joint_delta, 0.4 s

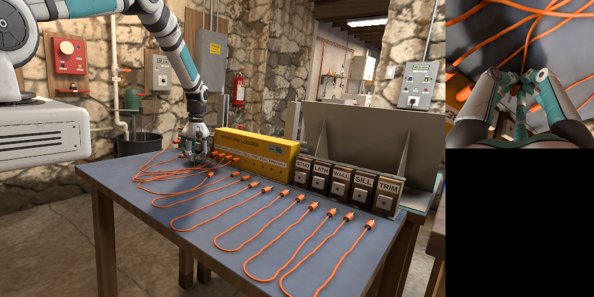R joints -20 61 72 0 48 -72, 674 222 774, -1 0 -100, -2 100 0, 15, tips 0 -16 144, 14 -4 143, 8 11 142, -8 17 145, -17 -9 145. Torso joints 664. Base. Camera 4 -519 1074, 72 65 -24, 68 -74 6

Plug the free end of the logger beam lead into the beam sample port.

R500502500500498498485t500501499i497500499m499499499r501493497l505505497 B500500500
